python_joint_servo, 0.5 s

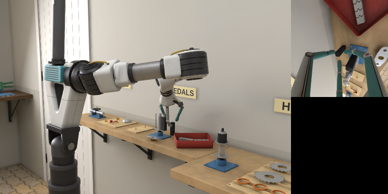R joints 120 67 -121 124 -105 48 94, 536 -178 83, 51 27 -81, -77 57 -29, 37, tips 0 -25 200, 21 12 200, -22 13 200. Torso joints 316. Camera -689 -1216 469, 70 70 -16, 71 -71 0
arm.servo_j([2.095, 1.176, -2.113, 2.156, -1.827, 0.839, 1.636])
arm.gripper.move(0.037)
arm.move_thumb(0.000, -0.025, 0.200)
arm.move_index(0.021, 0.012, 0.200)
arm.move_middle(-0.022, 0.013, 0.200)
torso.move(0.316)

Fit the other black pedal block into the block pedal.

arm.servo_j([2.032, 1.125, -2.112, 2.108, -1.869, 0.790, 1.655])
arm.move_index(0.022, 0.013, 0.199)
